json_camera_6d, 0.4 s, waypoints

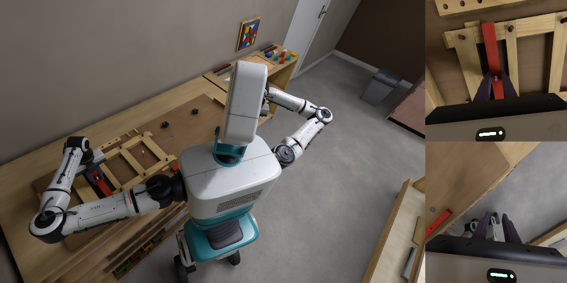R 197 -74 1182, -11 64 76, 99 12 4, 35. L -535 177 1001, -11 64 76, 70 -49 52, 27. Base. Camera 984, 11 -64 -76
{"right": {"position": [0.197, -0.074, 1.182], "rotation": [0.064, -0.757, 0.650, 0.992, 0.119, 0.041], "gripper": 0.035}, "left": {"position": [-0.535, 0.177, 1.001], "rotation": [-0.702, -0.589, 0.400, 0.704, -0.488, 0.516], "gripper": 0.027}, "base": [0.000, 0.000, 0.000]}

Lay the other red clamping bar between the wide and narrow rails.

{"right": {"position": [0.197, -0.074, 1.182], "rotation": [0.064, -0.757, 0.650, 0.992, 0.119, 0.040], "gripper": 0.035}, "left": {"position": [-0.535, 0.176, 1.000], "rotation": [-0.702, -0.590, 0.399, 0.704, -0.489, 0.515], "gripper": 0.037}, "base": [0.000, 0.000, 0.000]}
